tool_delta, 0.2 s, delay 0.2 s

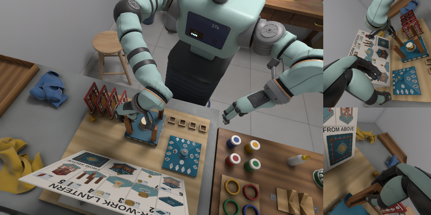R -84 583 276, -1 100 -1, -98 -1 18, 16, tips 13 24 104, 18 54 106, 3 52 106. L 244 439 232, 0 100 0, 94 0 34, 39, tips 12 -14 105, 18 -65 106, 3 -65 106. Base. Camera 1543, 6 87 50, 100 -7 0

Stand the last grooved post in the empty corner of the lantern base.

R499500512500500500485t500503499i500498500m500498499 L500500500500500500501t500500500 B500500500
